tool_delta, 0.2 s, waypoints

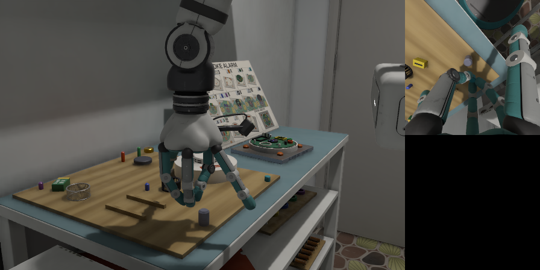R -19 255 606, 0 100 -1, -66 0 -75, 9, tips 0 -12 146, 100 -33 140, 8 10 146, -7 10 147, -99 -32 140. Base. Camera 326, 0 23 97, 100 0 0

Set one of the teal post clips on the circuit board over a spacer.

R487449489500500500491t500509495i500500501m495494496r505492495l507502504 B500500500
